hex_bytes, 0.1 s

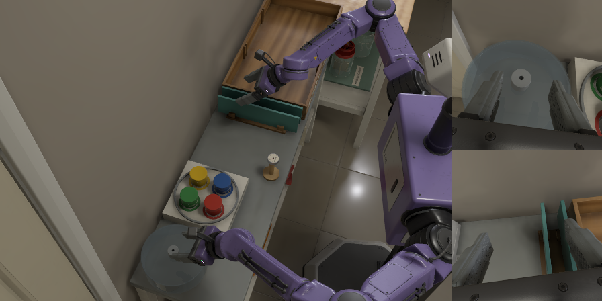R 52 1207 1095, -70 68 20, 27 0 96, 94. L -130 1267 574, -72 64 27, 35 0 94, 60. Camera 1395, -1 82 58, 100 1 0

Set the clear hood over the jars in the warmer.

8008008008008008000048008008008008008005C8
